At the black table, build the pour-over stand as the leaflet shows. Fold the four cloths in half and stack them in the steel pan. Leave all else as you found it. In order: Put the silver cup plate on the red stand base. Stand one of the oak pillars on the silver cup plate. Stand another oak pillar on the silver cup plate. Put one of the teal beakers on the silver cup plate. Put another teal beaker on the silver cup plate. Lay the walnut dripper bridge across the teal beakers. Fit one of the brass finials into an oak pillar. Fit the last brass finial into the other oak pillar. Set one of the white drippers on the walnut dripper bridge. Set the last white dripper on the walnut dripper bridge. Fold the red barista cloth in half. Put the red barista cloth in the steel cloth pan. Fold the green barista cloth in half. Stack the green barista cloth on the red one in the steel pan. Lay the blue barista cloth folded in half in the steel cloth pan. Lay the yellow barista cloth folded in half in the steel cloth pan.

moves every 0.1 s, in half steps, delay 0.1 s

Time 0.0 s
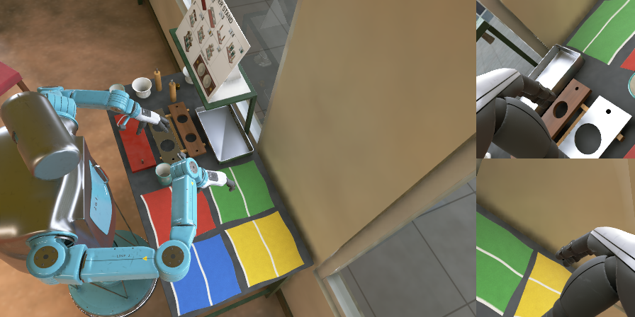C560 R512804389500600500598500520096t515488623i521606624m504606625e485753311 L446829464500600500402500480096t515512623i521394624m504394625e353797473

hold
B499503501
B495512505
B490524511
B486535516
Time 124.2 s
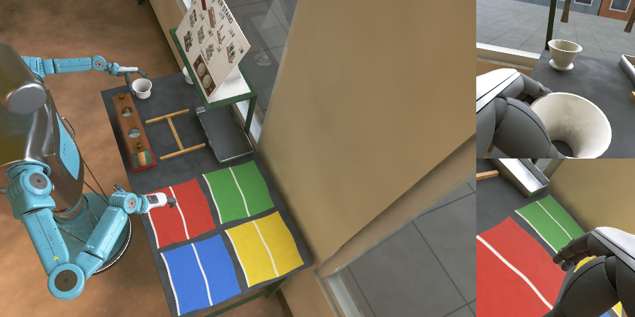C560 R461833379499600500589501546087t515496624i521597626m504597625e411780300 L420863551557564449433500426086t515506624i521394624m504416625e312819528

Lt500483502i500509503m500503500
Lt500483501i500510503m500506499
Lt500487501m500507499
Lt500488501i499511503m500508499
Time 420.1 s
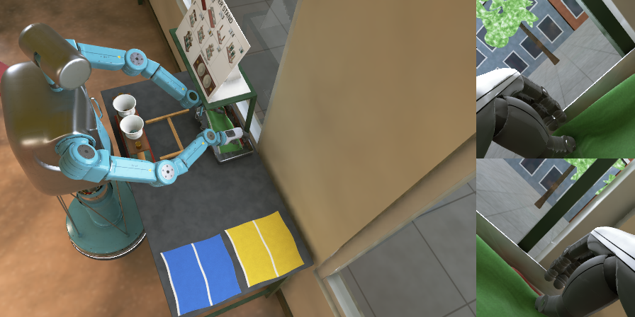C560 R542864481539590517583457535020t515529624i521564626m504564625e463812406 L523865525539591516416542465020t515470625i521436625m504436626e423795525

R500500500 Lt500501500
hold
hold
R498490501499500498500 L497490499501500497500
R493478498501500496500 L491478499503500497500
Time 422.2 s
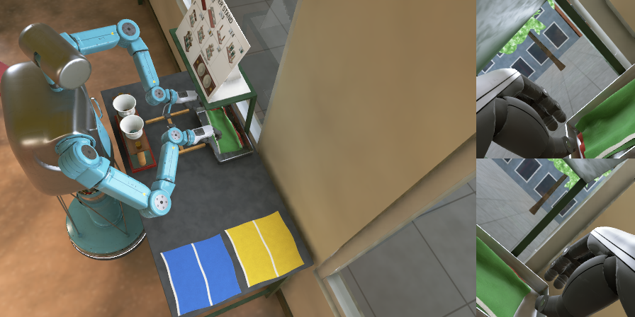C560 R508843468542589518582454535020t515529624i521564626m504564625e459817377 L490844511543589518418546465021t515471625i521436625m504436626e414779550

R460476486494500513500 L461478483495500512500
R467480488495500512500 L468480485495500512500
R475486489495500510500 L475484489495500510500
R482488491496500508500 L483488493496500508500
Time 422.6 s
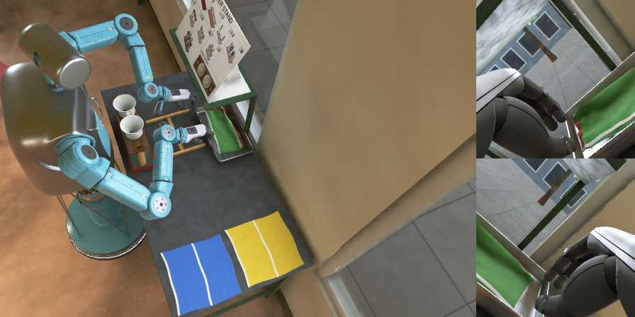C560 R499839464534593515585463537020t515529624i521564626m504564625e460815375 L480839507534593514414537464021t515471625i521436625m504436626e412774553

L491494497
hold
hold
hold
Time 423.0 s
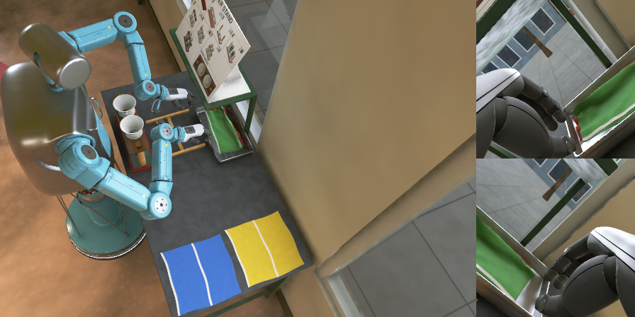C560 R497837463532594513586466537020t515529624i521564626m504564625e460815375 L478837507532594513413534464021t515471625i521436625m504436626e412774553

hold
hold
R499498503
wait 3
B499498500
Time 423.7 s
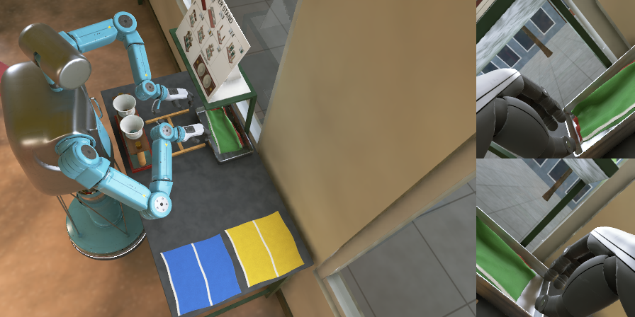C560 R497837463532594513586466537020t515529625i521564626m504564625e460815375 L478838507532594513413534464021t515471625i521436625m504436626e412774553

B498493500
B497487500
B495479500
B492472500
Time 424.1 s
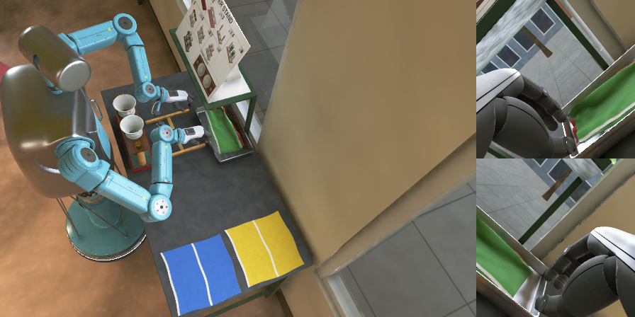C560 R498837458532594513586466537020t515529624i521564626m504564625e461815370 L479838501532594513413534464021t515471625i521436625m504436626e413774548

B490466501
B489460501
B488454500
R501502497 B487449500
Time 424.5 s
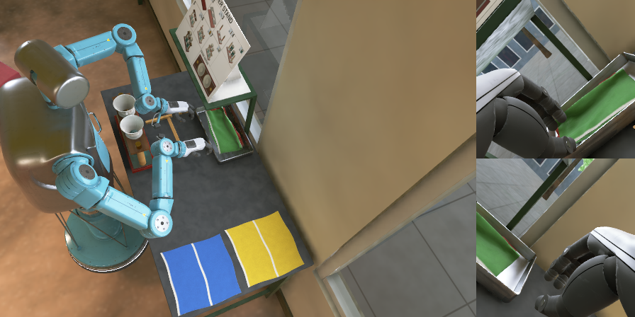C560 R499837443532594513586466537020t515529624i521564626m504564625e462815358 L481838487532594513414534463021t515471625i521436625m504436626e414774535

B485445500
B484441501
B483438501
B482435501
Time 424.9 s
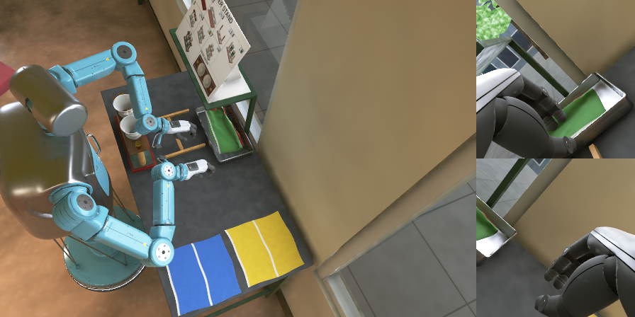C560 R503837418532594513586466537020t515529625i521564626m504564625e466815333 L484837461532594513414534463021t515471625i521436625m504436626e418774511

B482433500
B482431500
B481431501
B481431501
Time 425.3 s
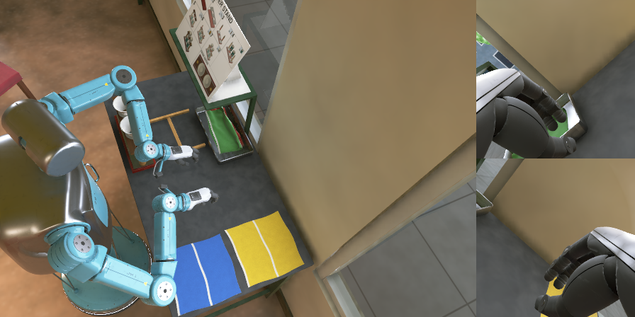C560 R507837387532594513586466537020t515529625i521564626m504564625e470815303 L488838431532594513414534463021t515471625i521436625m504436626e422774481

B482432501
B482434500
B483437500
B483439501
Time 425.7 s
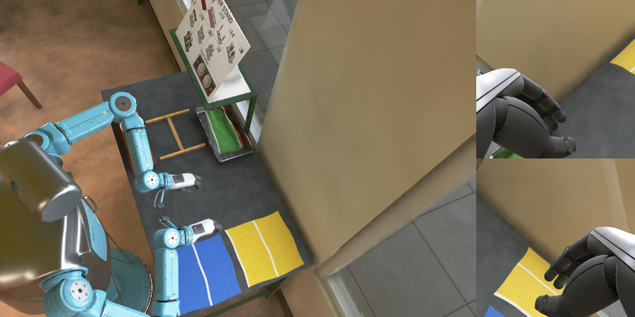C560 R512837357532594514586466538020t515529624i521564626m504564625e475815272 L493838400532594513414534463021t515471625i521436625m504436626e426774450

B484443501
B486447500
B488452500
B489458501
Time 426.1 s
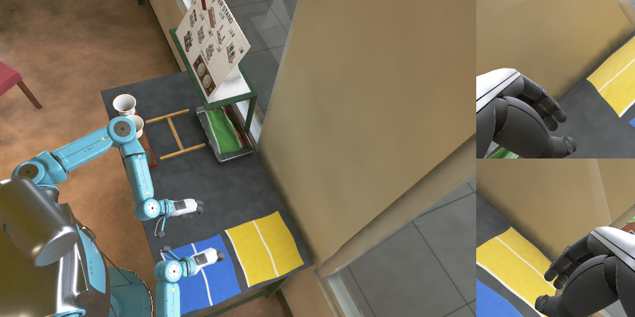C560 R515837332532594514586466538020t515529624i521564626m504564625e478815247 L496837375532594513414534463021t515471625i521436625m504436626e429774424

B490464501
B491470500
B493476500
B495483500
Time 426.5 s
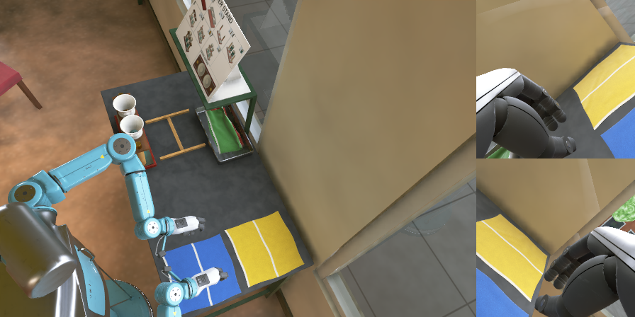C560 R517837317532594514586466538020t515529624i521564626m504564625e481815230 L498837360532594513414534463021t515471625i521436625m504436626e431774408

B498490500
hold
hold
hold
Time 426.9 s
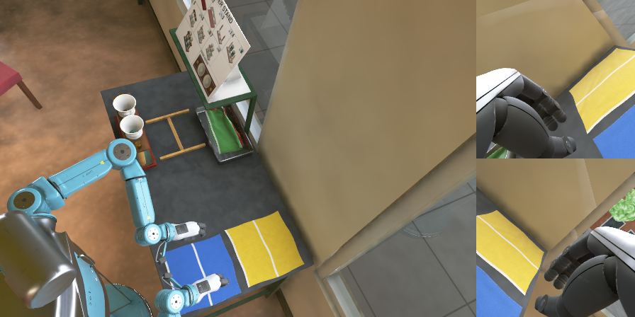C560 R518837313532594514586466538020t515529624i521564626m504564625e482815225 L499838356532594513414534463021t515471625i521436625m504436626e432774402

hold
hold
hold
hold
R499508498499500503500t500497500i500503500m500503500 L500506500499500503500m500499500
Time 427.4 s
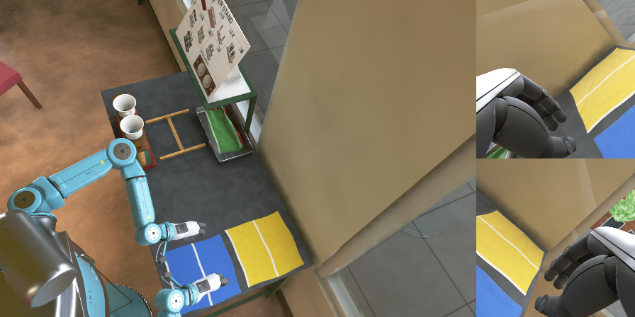C560 R518837313532594514586466538020t515529624i521564626m504564625e482815225 L499838357532594513414534463021t515471625i521436625m504436626e432774403

R499516496497500505500t500491500i500509500m500509500 L499510498497500505500t500501500i500498501m500498500
R501524496497500509500t500486500i500514500m500514500 L499516498498500507500
R501530496495502510500t500487500i500514500m500514500 L499520496498500507500t500502500i500498500m500498500
R500536494495502512500t500491500 L499522496496500508500t500502500
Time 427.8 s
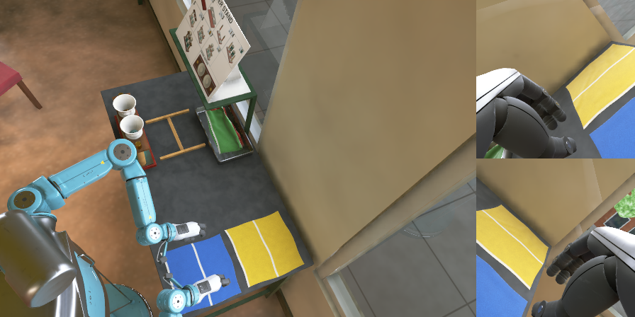C560 R518842312526596511588471538046t515517625i521577626m504578625e481816225 L498841356528595512412530462024t515472625i521434626m504434626e432775402

R498538492495500512500m500504500 L499524496495500510500
R499538492494500513500 L499526496495500510500t500502500i500498500m500498500
R499538492494500513500 L499526496495502510500
R498538494496500514500 L499526498497500509500t500503500i500497500m500497500
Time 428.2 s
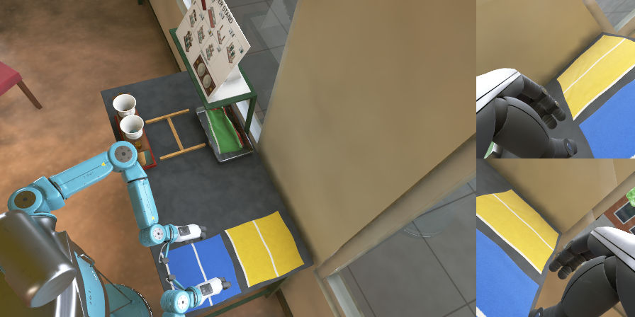C560 R517849311519598508590480539054t515512625i521581626m504581625e480817224 L498845355522597509411524462027t515474625i521432625m504432626e433777402

R498538494496502514500 L499526496497500509500t500502500m500499500e506502494
R498538494495502512500 L499528496495500512500t500503500i500497500m500497500
R501538496495500510500e501500504 L499530496495500512500i500499500m500498500
R499538498495500510500 L499534496495500512500t500503500i500497500m500497500
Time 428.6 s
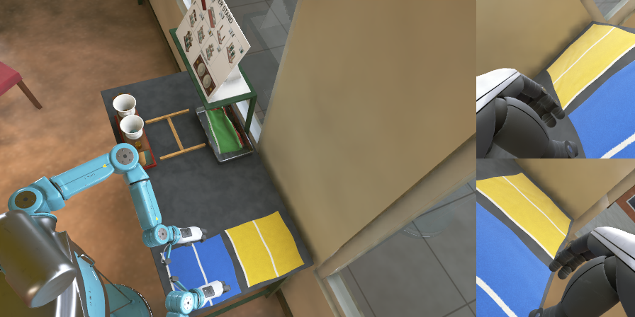C560 R516858309509600504592490539054t515512625i521581626m504581625e479818225 L497852354513599506409514461033t515477625i521429625m504429626e434779400

R499538498495500510500 L497534497495500510500i500499500
R499540498495500510500 L497532497495500510500t500503500i500497500m500497500
R499538498497500509500 L499532496495500510500
R499534498 L499526498496500508500
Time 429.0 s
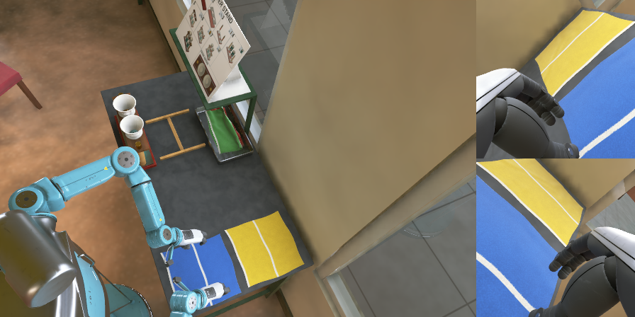C560 R516865309502600501592498539054t515512625i521581626m504581625e479818226 L496858354506600503408507461038t515480625i521427625m504426626e434781399

R500530500 L500520500497500505500
R500522500 L498514501499500504500
R500516500 L499510498
R500508500 L500506500499500503500
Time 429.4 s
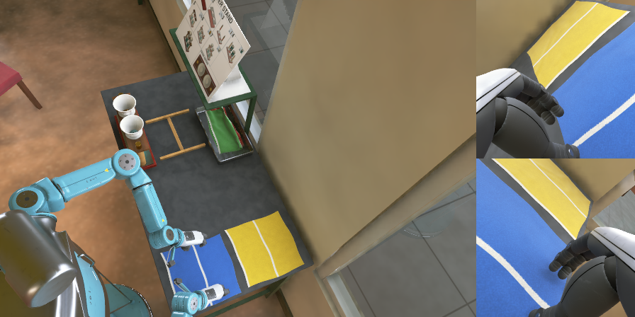C560 R516871309501600500592499539054t515512625i521581626m504581625e478820227 L496862353502600501408502461040t514480625i521426625m504425626e434783398

hold
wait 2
R500500500
R500502500
R500504500
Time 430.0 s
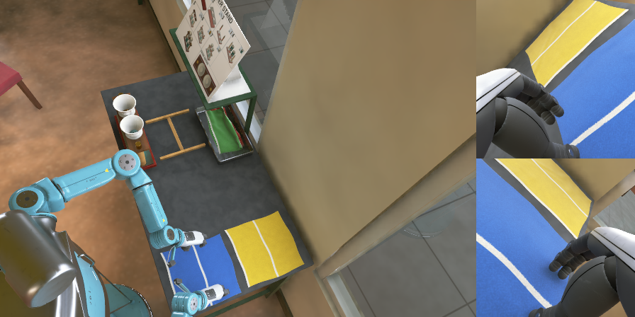C560 R516872309501600500592499539054t515512625i521581626m504581625e477820227 L496863353501600501408501461040t515480625i521426625m504425626e434784398

R500506500
R500508500
R500510500
hold
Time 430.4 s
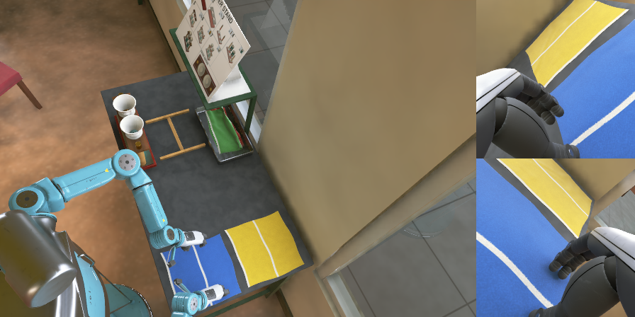C560 R516872309501600501592499539054t515512625i521581626m504581625e477821227 L496863353501600501408501461040t515480625i521426625m504425626e434784398

hold
R499508498t501501500 L502500499
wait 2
Ri500500499
L500500500
hold
